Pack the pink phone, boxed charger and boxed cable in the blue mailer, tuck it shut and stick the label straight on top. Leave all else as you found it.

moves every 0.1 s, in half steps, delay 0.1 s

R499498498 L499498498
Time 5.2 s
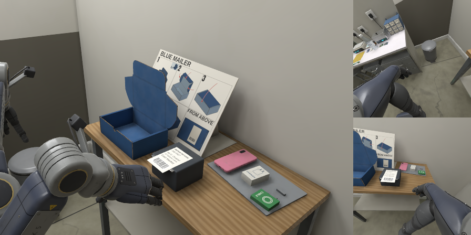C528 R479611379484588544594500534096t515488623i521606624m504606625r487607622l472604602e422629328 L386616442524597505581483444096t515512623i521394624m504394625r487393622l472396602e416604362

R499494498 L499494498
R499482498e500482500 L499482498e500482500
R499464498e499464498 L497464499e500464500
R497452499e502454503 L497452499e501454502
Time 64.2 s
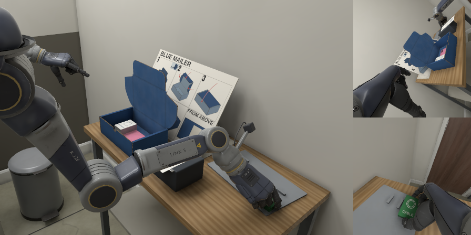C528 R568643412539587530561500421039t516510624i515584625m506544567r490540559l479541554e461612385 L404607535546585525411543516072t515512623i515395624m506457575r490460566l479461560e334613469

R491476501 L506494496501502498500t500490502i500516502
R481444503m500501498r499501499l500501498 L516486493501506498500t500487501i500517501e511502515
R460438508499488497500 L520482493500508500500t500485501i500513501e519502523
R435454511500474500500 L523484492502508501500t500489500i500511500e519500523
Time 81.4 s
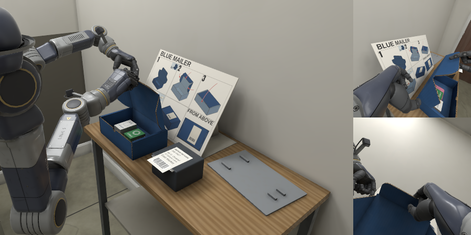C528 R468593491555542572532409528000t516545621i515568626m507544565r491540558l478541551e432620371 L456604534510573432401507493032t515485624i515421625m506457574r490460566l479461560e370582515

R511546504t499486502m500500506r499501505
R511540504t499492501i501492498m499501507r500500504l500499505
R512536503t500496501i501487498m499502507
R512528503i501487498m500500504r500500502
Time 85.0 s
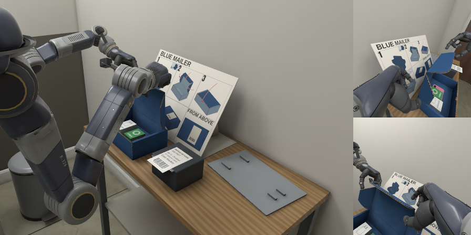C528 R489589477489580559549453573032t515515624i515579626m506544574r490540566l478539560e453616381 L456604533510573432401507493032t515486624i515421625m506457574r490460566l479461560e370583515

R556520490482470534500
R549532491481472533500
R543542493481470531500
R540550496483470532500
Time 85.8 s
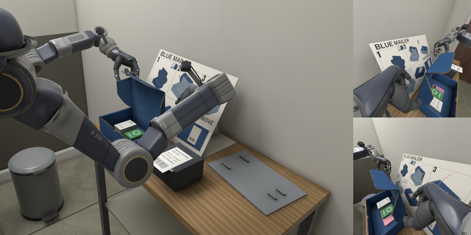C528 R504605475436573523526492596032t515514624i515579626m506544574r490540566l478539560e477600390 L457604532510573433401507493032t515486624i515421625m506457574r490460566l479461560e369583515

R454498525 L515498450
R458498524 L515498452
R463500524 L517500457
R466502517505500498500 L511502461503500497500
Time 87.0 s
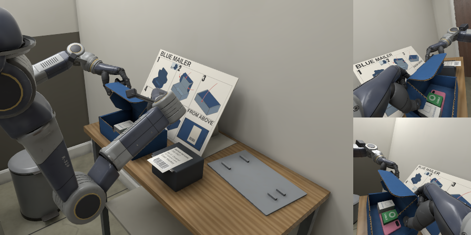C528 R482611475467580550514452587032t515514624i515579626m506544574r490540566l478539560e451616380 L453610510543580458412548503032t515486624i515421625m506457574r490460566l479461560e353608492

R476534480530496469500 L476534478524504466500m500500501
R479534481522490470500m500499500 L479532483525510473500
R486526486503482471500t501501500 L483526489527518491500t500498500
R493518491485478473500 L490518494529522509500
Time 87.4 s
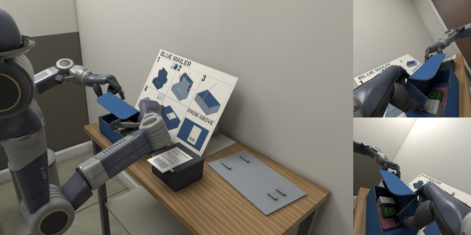C528 R477618471483576563496436577033t515514625i515581626m506543574r490540566l478539560e436620372 L448617506558576471426564518032t515486625i515421625m506457574r490460566l479461560e352616474

R497512492475476475500i500498500 L493512497531524519500
R497506492475480482500t500503499i500497500 L494506498526520521500e494476554
R500502494485490490500t499500500m500501500 L494500500513510511500t500500499
R506500491500502500500t499499500 L491498505498500499500t500501499
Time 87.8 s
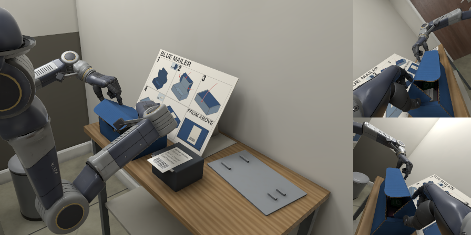C528 R477620469488587547474452583031t516516624i514582626m506543574r490540566l478539560e444619375 L446619506544587480423549542031t515484625i515420625m506457575r490460566l479461560e350612484

R513496484516512513500i501496500 L487494516484488487500
R521490478524520520500i501496500 L484490524476480480500t500501500
R525486475522520521500i501496500 L483486526475480482500
R530480473515518521500 L483480532476482490500
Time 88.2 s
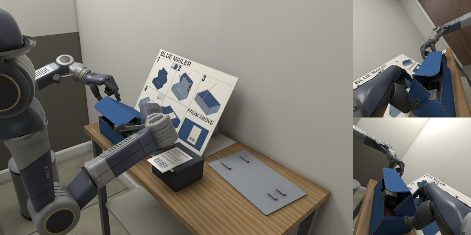C528 R480618467485580559488440579032t515515625i515580626m506544574r490540566l478539560e439620373 L444618510555579474426561527032t515485624i515421625m506457575r490460566l479461560e350614479

R536472473502514522500 L483470538477486504500
R532470478495508519500 L486468535483492511500
R518480488496504509500i500501500 L493482519
hold
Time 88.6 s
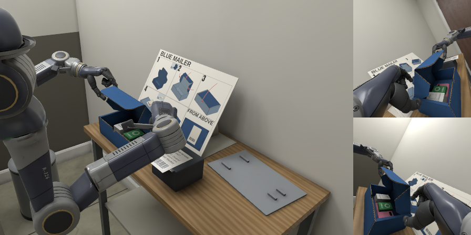C528 R487613462479576561504438578031t515515625i515577626m506544574r490540566l478539560e440619373 L441612518556576467422562511032t515486624i515421625m506457575r490460566l479461560e349612482

hold
Ri500501500
hold
hold
R500500500 L500500500
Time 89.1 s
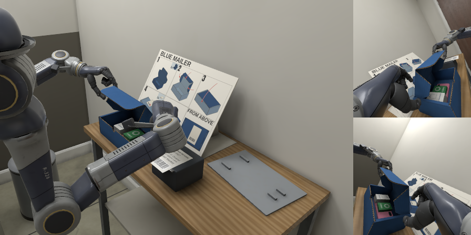C528 R487613462479576561504438578032t515515625i515579626m506544574r490540566l478539560e440619373 L441612518556576467422562511032t515486624i515421625m506457575r490460566l479461560e349612482

R500500500
L498500499
hold
hold
R491460501496516499500t500503500i500497500 L520458493510510506500e500476545
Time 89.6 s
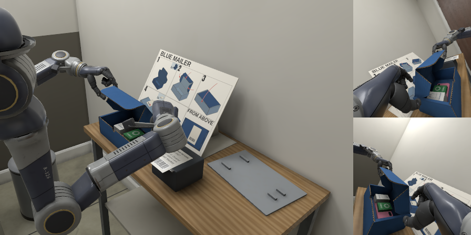C528 R487613462479576561504438578032t515515625i515579626m506544574r490540566l478539560e440619373 L441612518556576467423562511032t515486624i515421625m506457575r490460566l479461560e349612482

R481420503493534497500t500504499i500496499 L542422486522520511500e509450587
R474412507493538497500t501513498i501487498m500500498r500500498l501501498 L559434482527522513500
R471420512494538498500t500504500i500496500m500499500r500500499l501500500 L573466479527522513500
R463438522495540496500t501510499i501490499m500500498r500500498l500500498 L587486476525524512500
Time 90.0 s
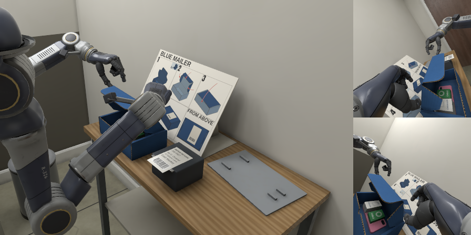C528 R484597464495579560521442578019t516523624i516570624m506544573r490540565l479539559e437620373 L451600516545585473421552532032t515486624i515421625m506457575r490460566l479461560e352604497

R455454532495540496500t499495501i499506501m500500501r500500501l500500501 L591498476525522512500
R446472539494538498500 L582510478525520512500
R442484544495536496500 L568522480526520510500
R441492548495536496500t500497500 L554542483526522510500
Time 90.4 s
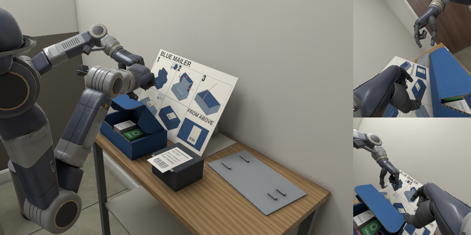C528 R474589472514582556542444572024t515520624i515574625m506544574r490540566l479539559e438620375 L470602512532593484424535554032t515486624i515421625m506457575r490460566l479461560e367592509

R439498551495538496500 L543564484525522512500e553472508
R435504556495540496500 L530580490527522513500e542482502
R430512558495540496500 L517588494526522510500e535494494
R449522542497530497500 L506586491519516507500
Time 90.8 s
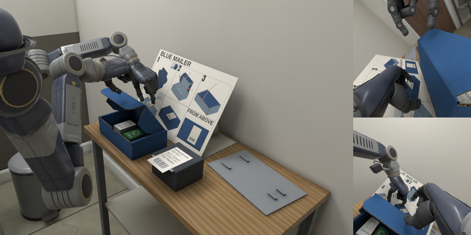C528 R458590485533584544562446557026t515519624i515575625m506544574r490540566l479539559e443616393 L478620510520598500434513574032t515486624i515421625m506457575r490460566l479461560e381586511

R476532518499516497500 L495574490511508504500
R491536501 L494546489506504502500
R494530493
R497526492
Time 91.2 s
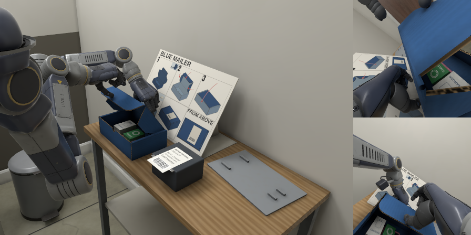C528 R454596488537583541565445553025t515519624i515575625m506544574r490540566l479539559e441615394 L477631509518598504437508577032t515486624i515421625m506457575r490460566l479461560e382589508

R495528491
R494528493t499498500 L500498500
R496528494
R498528495
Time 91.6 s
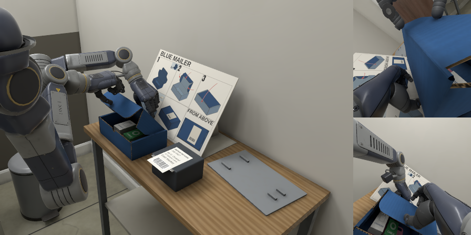C528 R453602487537583541565445553025t515519624i515575625m506544574r490540566l479539559e440617390 L478631509518598504437508577032t515486624i515421625m506457575r490460566l479461560e382589508

R500528496
R499528497
R500528500
R504528501
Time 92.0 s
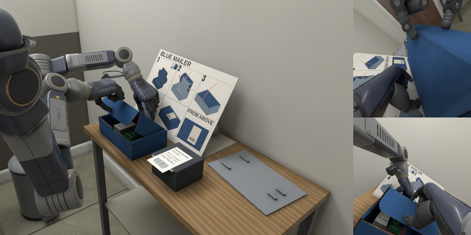C528 R453609486537583541565445553027t515518624i515576625m506544574r490540566l479539559e438618385 L478631509518598504437508577032t515486624i515421625m506457575r490460566l479461560e382589508

R506528502
R507526503t500499501
R509526504
R509526504
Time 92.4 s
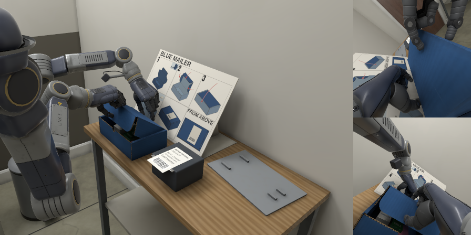C528 R454615487537583541565445553028t515517625i515576625m506544574r490540566l479539559e437619383 L478631509518598504437508577032t515486624i515421625m506457575r490460566l479461560e382589508

R507528503t500501500
R500528500
R495528496t500503500i500498500m500500501
R494526493497498512500t501505499i501497500
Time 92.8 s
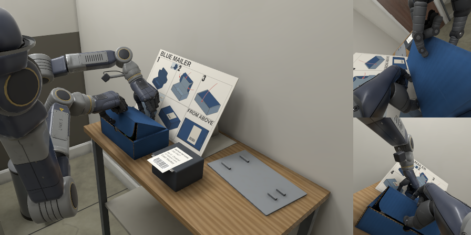C528 R455620488537583541565445553030t514515625i515577625m506543572r490540566l479539559e437619380 L478631509518598504437508577032t514486624i515421625m506457575r490460566l479461560e382589508

R493526491491494529500t501509499i501492499m499500500r500500499l500500499 Lt502500500
R495532490487492540500i501489499m500500498r500500497l500500497
R498540488486492546500t501506499i501487499m500500497 Li501500500
R497550490484494545500r500500497 Lt503500500
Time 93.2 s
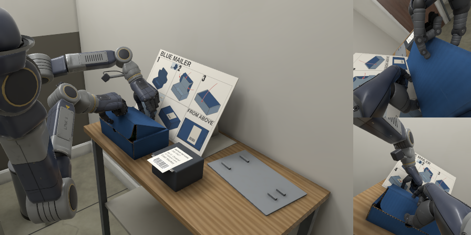C528 R453621486514591540573463558027t515523624i515585625m506544571r490540564l479539557e437619380 L478631509518598504437508577032t514486624i515421625m506457575r490460566l479461560e382588508

R497564490482496540500
R495566491482496529500m500499500
R495570491 Lt504499501
Rr500500501
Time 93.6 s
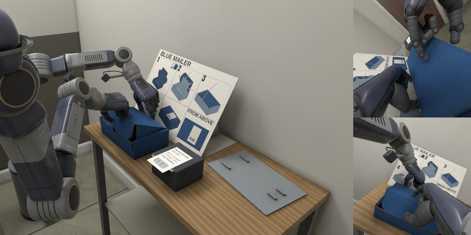C528 R453621486502592539575473560027t516524623i515590624m506544569r490540561l479539556e438619381 L478631509518598505437508577032t514486624i515421625m506457575r490460566l479461560e382588508

Rm500500501
hold
Lt505499500
R493570491485500518500 Li501500501
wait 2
Lt506499500i502501500
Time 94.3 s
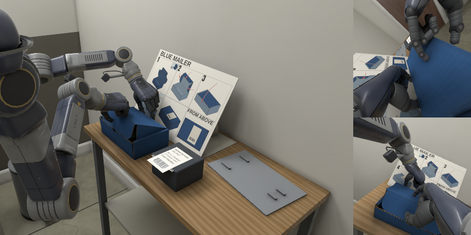C528 R453621486502592539575472560027t516525623i515590624m506544569r490541561l479539556e438619381 L478631509518598505437508577032t515486624i515421626m506457575r490460566l479461560e382588508

hold
Lt506499499
hold
hold
Li501501499
hold
hold
Lt506499501
hold
hold
hold
Lt506499500i500500501
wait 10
Li501501499
hold
hold
hold
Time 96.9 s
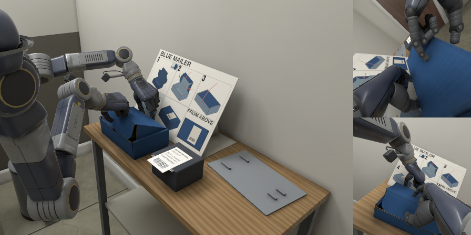C528 R453621486502592539575472560027t516525623i515590624m506544569r490541561l479539556e438619381 L478631509518598505437508577032t515486624i515421625m506457575r490460566l479461560e382588508

hold
hold
hold
hold
hold
Li500500501
Li501500501
hold
hold
Lt507499499
hold
hold
hold
hold
Lt506499501
hold
hold
Lt506499500
Li500500499
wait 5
Li501500501
hold
hold
hold
hold
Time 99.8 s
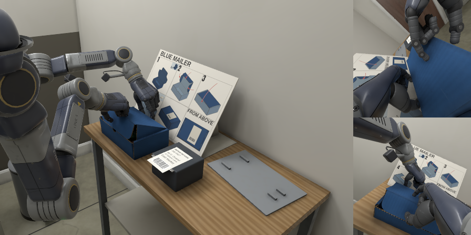C528 R453621486502592539575472560027t516525623i515590624m506544569r490541561l479539556e438619381 L478630509518598505437508578032t515486624i515421626m506457575r490460566l479461560e382588508

hold
R492566493484500513500
R494556493487502501500
R495542496492504486500
R495528496495506479500
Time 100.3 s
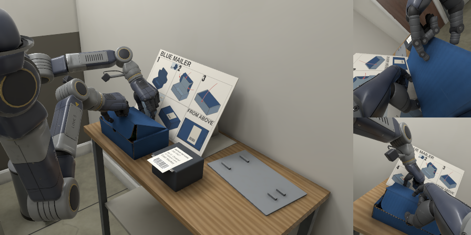C528 R453621486509592539574468559027t516524623i516588625m506544569r490540562l479539556e437619381 L478631509518598504437508578032t515486624i515421626m506457575r490460566l479461560e382588508

R494514498499506474500 Lt506499501
R498500499503506471500
R502490501505506470500t499502500i500485499 Lt504499501
R506488507505502481500t500506499i501492499 Li499500500
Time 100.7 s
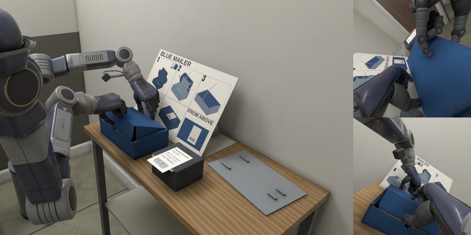C528 R454621487531586540567450555025t516519624i515576625m506544570r490540562l479539556e436620379 L478631509518598504437508578032t519486625i516421626m506457575r490460566l479461560e382589509

R512500509t500505499 Lt500499500
R515506510i500498500r500501499l500501499 Lt500499499
R514512508m500500499
R507518503500502500500m500500498r500501498l500501498 Lt501499499
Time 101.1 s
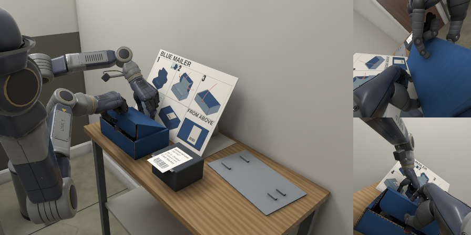C528 R456621489536584541564446554023t515520624i515571625m506544569r490541562l478540556e436619380 L478631509518598504437508577032t516486625i514421626m506457575r490460566l479461560e382588508

R501520498m500500498r499501497
R499514497t500503500i500501500 Li501500500
Rt500501500i500502500r499500500 Lt501500500
Rm500500501r500499501l501500501
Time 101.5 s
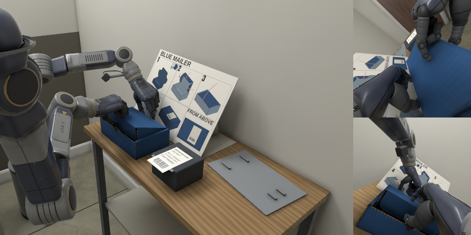C528 R456623488536584541564445554024t515519624i515573625m506544567r490542559l478540554e436620379 L478631509518598504437508577032t516486624i514421626m506457575r490460566l479461560e382588508

Rt501501500i500502500m500500502r500499502
Rt501501500m500500503r500499502l501499502 Li501500499
R501502496499498502500t501503500i500499500r500500502
R499504491497494514500t500507500i500494500m501500500r501500500l501500500
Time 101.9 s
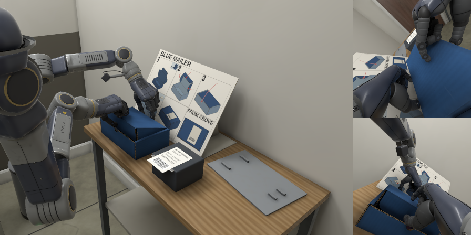C528 R456623488535584541564446554027t515517624i515575625m506544570r490541562l479540556e436620379 L478631509518598504437508577032t516486624i515421625m506457575r490460566l479461560e382589508

R496508483493490529500m500500498r500501498l500501498
R498512484489488539500i501492499m500500497 Lt501500500
R498516488488490542500t500505499i501492499m500500497r500501497l500500498 Li501500501
R499524491488494541500t499501499i500494499l500500499 Lt499500500
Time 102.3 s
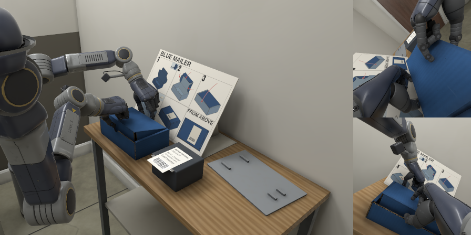C528 R455625486510592537571467562023t516522624i515577625m506544567r490542560l478540554e436620378 L478631509518598504437508577032t516486624i515421625m506457575r490460566l479461560e382589508

R498530493489496534500i500495500r500500499
R496530494492496520500m500500501r500500501l500500501
Rt500502500i501490499
R497526497494500504500t500505500i501486498m500500499r500500499l501500499
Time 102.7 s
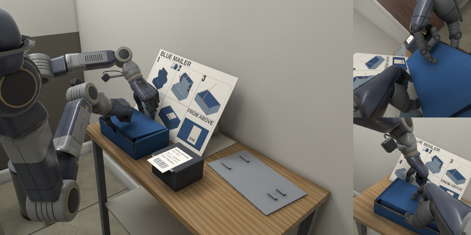C528 R455626485496594535573479565023t516524623i515580626m507544567r490542559l478540554e437619380 L478631509518598504437508577032t515486624i515421625m506457575r490460566l479461560e382589508

Rt500506500i502484498m500501498r500501498l501501498
Ri501484498m500500497 Li500499500
Rm500501498r499501498l500501498
R496522499494500504500
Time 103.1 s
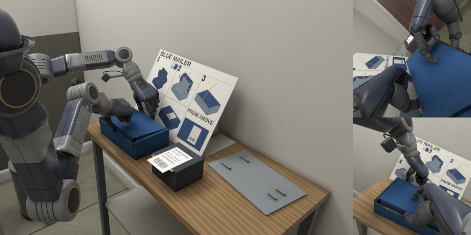C528 R455626485495594534574480565022t517524623i516579626m507544564r490543558l479541552e437619380 L478631509518598504437508577032t515486624i515421625m506457575r490460566l479461560e382589508

R500508504489500511500t499501500i500490499m500500502r500499501l500499501e522494521
R503494508485500516500t499493501i500498500m500499507r500498504l500500503e536488540
R499492502487498512500t499489501i500505500m500499509r500499506l500499504
R493496495493498508500t500490500i500508500r500499504l500499503
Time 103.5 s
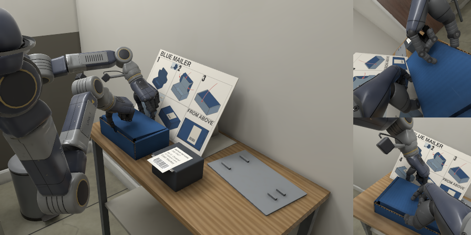C528 R455626486489595528575489566026t515518624i515576625m507544568r490541559l478541554e441618384 L478631509518598504437508577032t515486624i515420625m506457575r490460566l479461560e382589508

R490500492499500504500i500509500m500500504l500499502
R492504493503500499500t500497500i500506500r500500502l500500502
R494510493504500495500r500500502
R494516493505500493500r500500502l500500502 Li500501500
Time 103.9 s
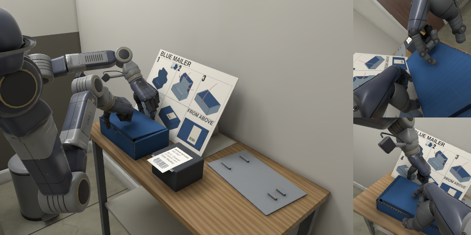C528 R454626485489595528575490566040t515510625i515586625m507544574r490541564l478540557e441618384 L478631509518598504437508577032t515486624i515420625m506457575r490460566l479461560e382589508

R494518493504500495500r500500502
R496518494503500497500i499499500l501500501
R497512497l501500501
R499508497i500496500r500499501
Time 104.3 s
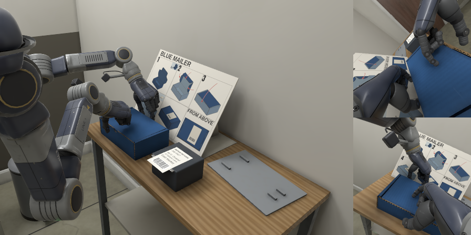C528 R453629484492595531574485565041t515510625i515588625m507544574r490541565l479540559e438619380 L478631509518598504437508577032t515486624i515421625m506457575r490460566l479461560e382589508

Ri500495500l500499501
Ri500494500
Ri500494500
Ri500493500
L499494497t500496500i500504500
R497496497i500492500 L500470500t500492500i500508500
R497488497 L500448504500498500500t501491499i501509499m500500498r500500499l500500499
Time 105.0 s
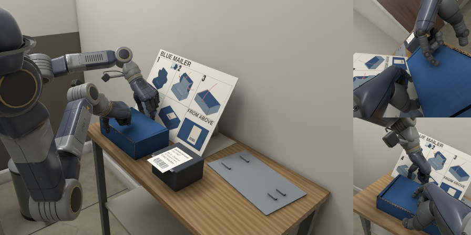C528 R453629485492595531574485565040t515510625i515587625m507544574r490540566l478539560e438619380 L478631509518598504437508577031t515485624i515422625m506457575r490460566l479461560e382589508

R499480497 L493450506494488504500t501478495i502521495m500500497r500500497l500500497
R502476494i500502500 L484462507486478508500t500499500i500503500m500499500r499500500l501500500
R503476488504500495500i500504500 L477472508479470509500t499501501i499499501m500500501r500500501l500500501e479496509
R504478484509500488500 L474480507476466512500t500498500i500503500m500500501r500500501l500500501
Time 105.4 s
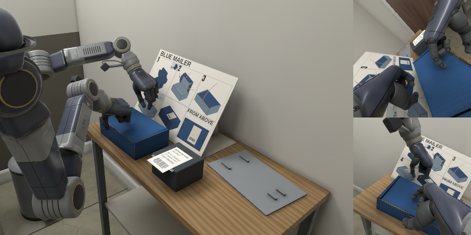C528 R453625484492595530574486565036t515510625i515579625m507544574r490540566l478539560e439619382 L476621510515599501430510571006t516469622i516438623m506456572r490460564l479461558e380586511

R505478483510500487500 L472484506476464512500t500501501i500498501m500500501r500500501l500500501
R508476480510500487500 L470486505476462512500t501494499i501506499m500500499r500500499l501500500
R509478478510500487500 L469486507475462514500t499504501i499495501m500500501r500500501
R507480477510502487500 L468488509475462514500t500503501
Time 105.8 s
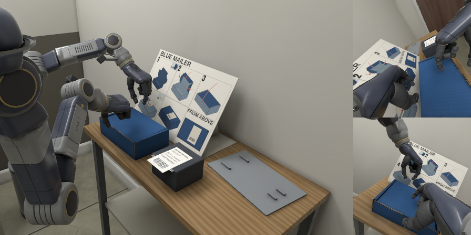C528 R455620481500593537572475564038t515510625i515583625m507544574r490540566l478539560e436620377 L470617512508599485412514546011t515472623i516435625m506456574r490460566l479461559e373588511

R506478479510502487500 L468486509474462511500m500500501
R506478479510500487500 L467486507474462511500
R509478478510500485500 L467486507476462512500e467508498
R509478478510502485500 L467488507475464514500
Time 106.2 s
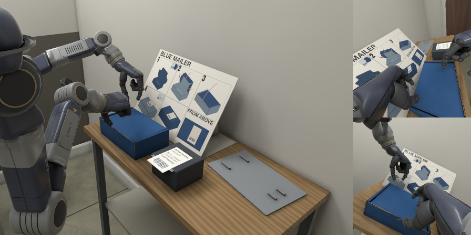C528 R457615476511589544569461561038t515510625i515583625m507544574r490540566l478539560e430620368 L462614514506594466401510512015t515475624i515432625m506456575r490460566l479461559e364592509

R506478479510502487500 L467486507475464514500
R505480481509500488500 L472488506478466513500
R505488487506500491500 L481492503486478508500
hold
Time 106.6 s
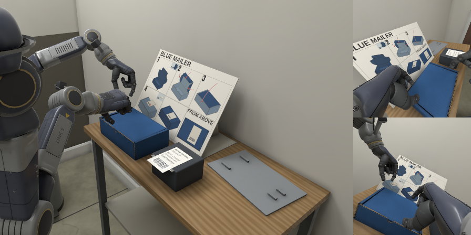C528 R459610472519585550565451558038t515510625i515583625m507544574r490540566l478539560e427620363 L456611515508588452401502486015t515475624i515432625m506456575r490460566l479461559e359594508

hold
hold
Ri500502501m500500501
Rt500495500i502507501m499501512
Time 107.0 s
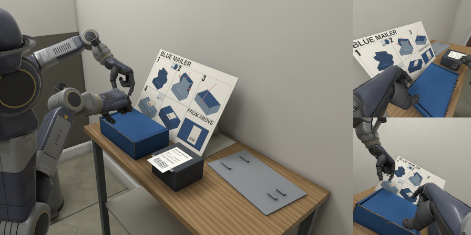C528 R460610472521584550565450557038t515510625i515583625m507544574r490540566l478539560e426620363 L455611515509587451401500483015t515475624i515432625m506456575r490460566l479461559e358594508

Rt500487500i505511501m498513534
Rt500481499i506518499m499544547
Rt500483498i506513499m501557537
Ri504510498m502548516
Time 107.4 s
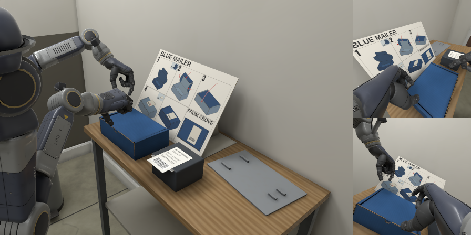C528 R459610472521584550565450557075t515494624i520600626m505569619r490540566l478539560e426620363 L455611515509587451401500483015t515475624i515432625m506456575r490460566l479461559e358594508

Rm501525502
Rm500509499
hold
hold
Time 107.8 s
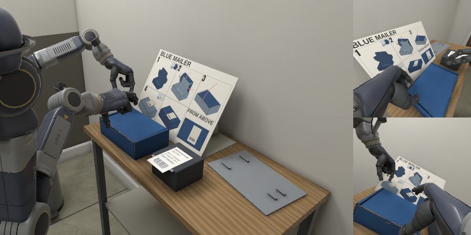C528 R459610472521584550565450557096t515488623i523606624m506605626r490540566l478539560e426620363 L455611515509587451401500483015t515475624i515432625m506456575r490460566l479461559e358594508

hold
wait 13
R512496468489504500500t500512501i500493501m500493500
R526494439478508502500t500517501i500488501m500488500
R530494430473510502500t500515501i500488500m500488500
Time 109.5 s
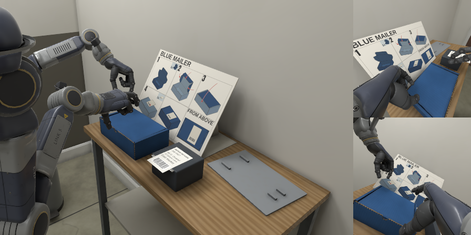C528 R462610467522587545566453559092t515495624i523601626m506602625r490540566l478539560e426620362 L455611515509587451401500483015t515475624i515432625m506456575r490460566l479461559e358594508

R529496432472510500500t500513500m500488500
R530500434474510501500t500514500i500492499m500488500
R530502434478510500500t500514500i500488500m500488500
R529506432492508493500t500512500i500487500m500488500e441490464
